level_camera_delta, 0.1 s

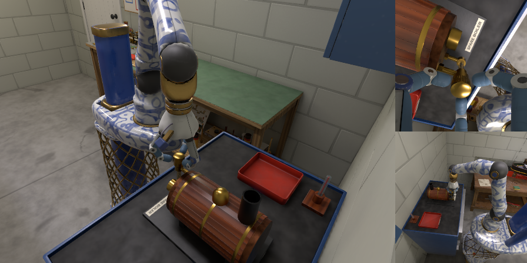R -28 402 453, 1 100 0, -66 0 76, 35, tips 0 -25 132, 22 13 133, -22 13 133. Base. Camera 540, 3 57 82, 100 -5 0

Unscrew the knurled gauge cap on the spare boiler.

R500500500500500500490t500505500i496497500m505497500 B500500500
